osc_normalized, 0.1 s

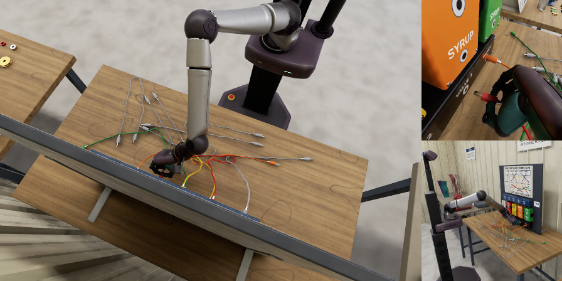R 703 -218 60, 46 3 -89, 7 -100 0, 3, tips 18 34 106, 19 58 108, 7 45 62, -10 44 55, -22 43 50. Base. Camera 837 43 998, -34 -14 -93, -39 92 0

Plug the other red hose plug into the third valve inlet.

[0.017, 0.003, 0.001, -0.002, 0.031, -0.021, 1.00, 0.000, 0.000, 0.000, 0.000, 0.000, 0.000, 0.000, 0.000, 0.000, 0.000, 0.000, 0.000, 0.000, 0.000, 0.000, 0.000, 0.000, 0.000]
